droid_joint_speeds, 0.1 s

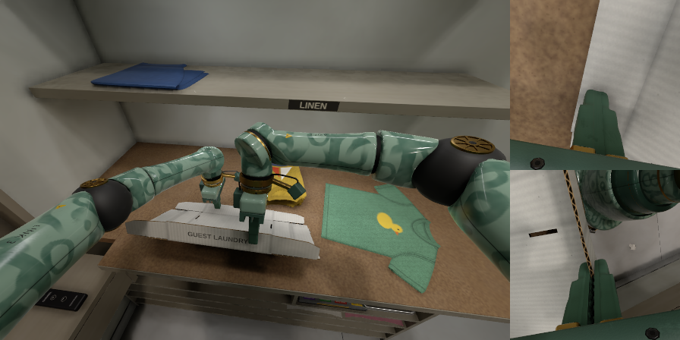R joints 96 5 -98 81 -102 105 -46, 394 35 177, -36 1 -93, -93 4 36, 2. L joints 76 16 -85 44 103 -89 -37, 605 191 18, 0 0 -100, -100 4 0, 0. Torso joints 337. Base. Head 6 40. Camera 149 8 582, 76 7 -64, 10 -100 0

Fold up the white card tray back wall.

[0.08, -0.16, -0.08, -0.56, 0.21, 0.36, -0.50, 0.98, 0.00, -0.01, 0.00, -0.01, 0.00, 0.00, 0.00, 1.00, 0.000, 0.000, 0.000, 0.00, 0.00, 0.00]
